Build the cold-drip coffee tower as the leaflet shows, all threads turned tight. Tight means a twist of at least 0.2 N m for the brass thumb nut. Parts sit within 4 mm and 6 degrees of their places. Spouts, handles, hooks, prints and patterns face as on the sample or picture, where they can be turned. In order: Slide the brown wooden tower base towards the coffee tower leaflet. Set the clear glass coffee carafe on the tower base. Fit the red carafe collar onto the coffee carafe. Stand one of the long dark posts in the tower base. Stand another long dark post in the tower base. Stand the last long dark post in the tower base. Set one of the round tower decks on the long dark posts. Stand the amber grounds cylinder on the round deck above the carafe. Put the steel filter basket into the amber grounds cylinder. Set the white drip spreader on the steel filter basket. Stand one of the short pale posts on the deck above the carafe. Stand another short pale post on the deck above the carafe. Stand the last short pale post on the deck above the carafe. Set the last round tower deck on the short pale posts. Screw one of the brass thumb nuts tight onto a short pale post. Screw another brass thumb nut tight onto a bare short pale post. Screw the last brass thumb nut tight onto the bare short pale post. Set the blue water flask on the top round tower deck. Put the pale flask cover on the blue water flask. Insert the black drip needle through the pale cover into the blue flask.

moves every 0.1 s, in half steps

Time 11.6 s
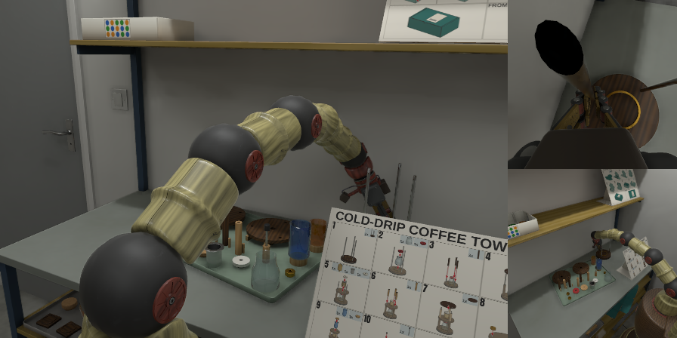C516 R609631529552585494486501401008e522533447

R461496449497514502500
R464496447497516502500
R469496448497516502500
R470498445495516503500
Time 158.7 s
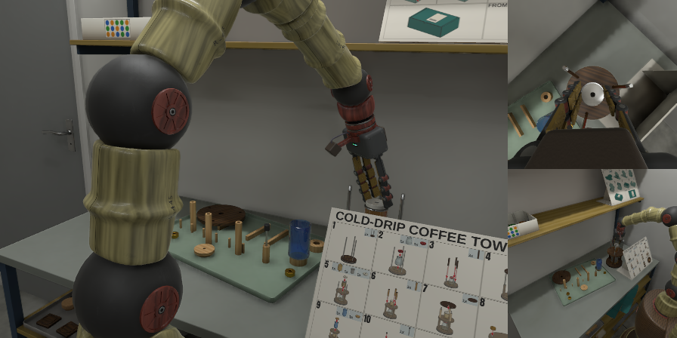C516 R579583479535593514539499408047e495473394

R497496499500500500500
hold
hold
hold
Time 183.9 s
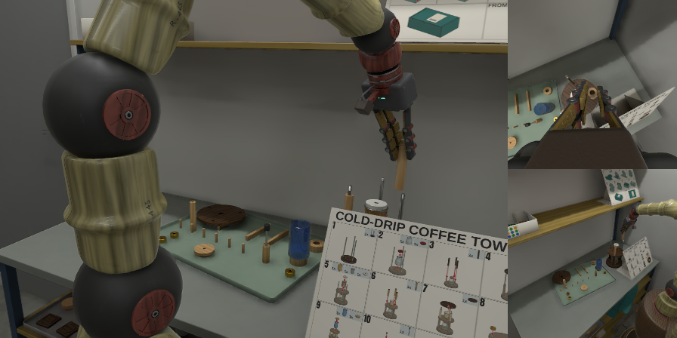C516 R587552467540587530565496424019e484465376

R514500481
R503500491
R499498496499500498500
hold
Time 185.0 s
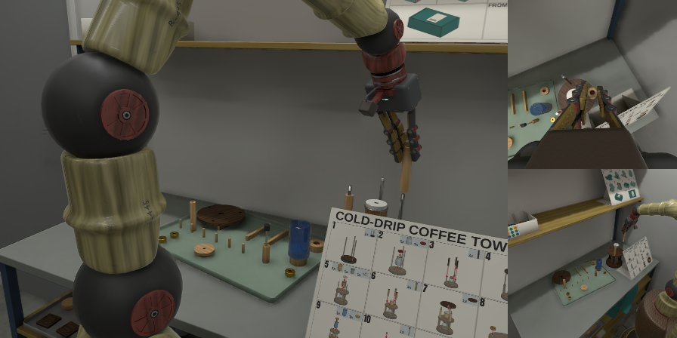C516 R587552465541587529565495424019e484465375

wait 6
R496496498
R496500498
R496506498
R496510498
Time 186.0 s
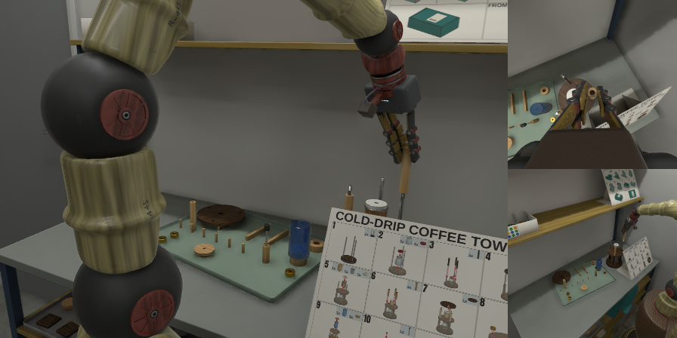C516 R587553465541587529565495424019e484465375

R498508497
R498504497
Re505494504
hold
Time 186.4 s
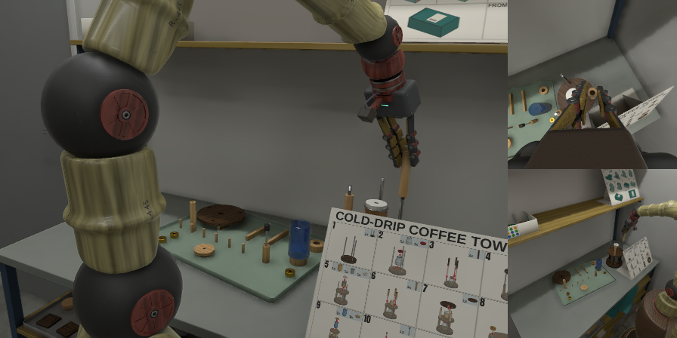C516 R587555465541587529565495424019e484465376

R497494499
hold
R497498499
R496504501
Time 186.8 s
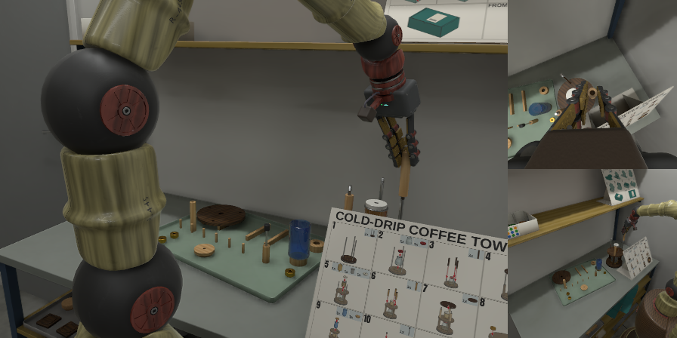C516 R587555466541587529565495424019e485465376

R496508501
R496512498
R499516496504500502500
R502520492505500504500
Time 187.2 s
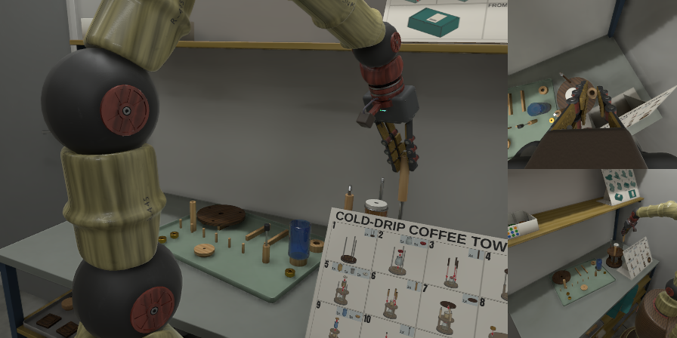C516 R587558466540587530565496424019e485465376

R504526492505500504500
R501536494
R501556497
R499572498500500500500
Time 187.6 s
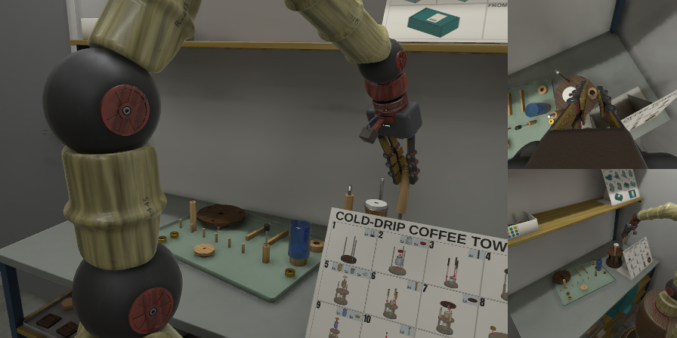C516 R588567465538587532565499424019e488467378

R497576499
R496568498
R498548497
R498532497
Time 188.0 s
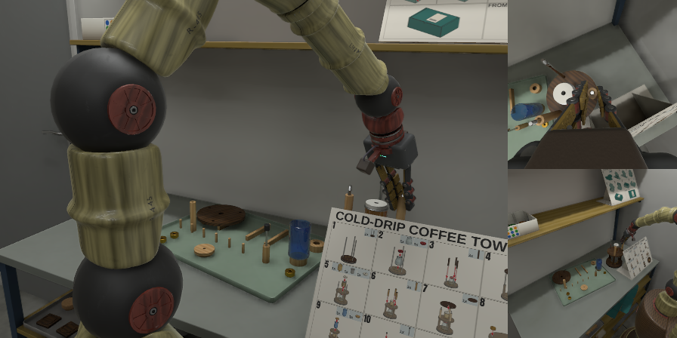C516 R588581465538587532565499424019e492469381

R498518497
R498512497
R499504498
hold
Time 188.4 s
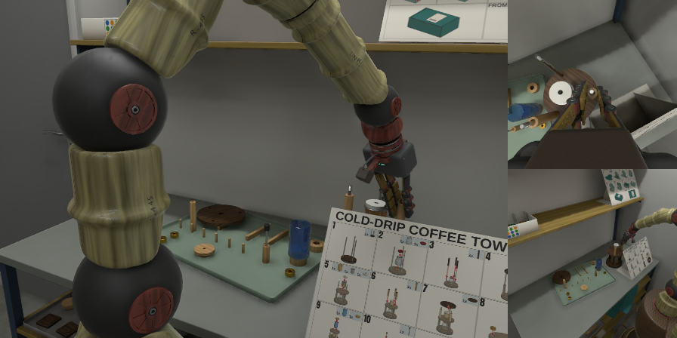C516 R588585465538587532565499424019e493470382

hold
R498496497500500500512
hold
hold
hold
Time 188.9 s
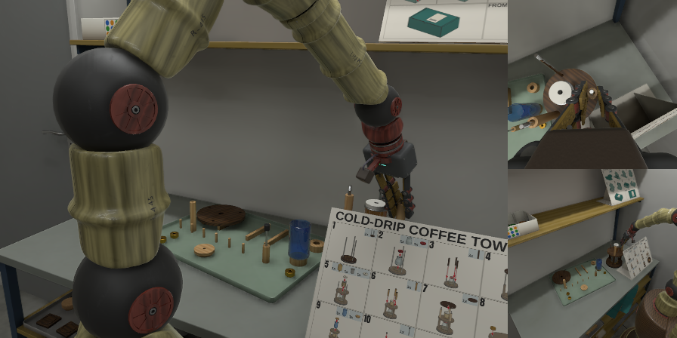C516 R588585465538587532565499424023e493470382

hold
hold
hold
hold
R490484492500500500505
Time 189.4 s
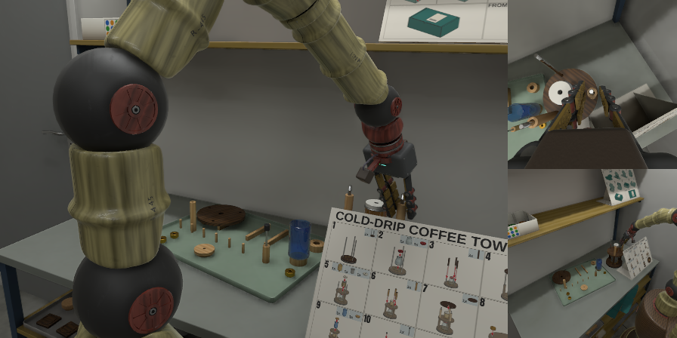C516 R588585465538587532565499424031e493470382

R481470486
R473452478
R466444472
R464448476
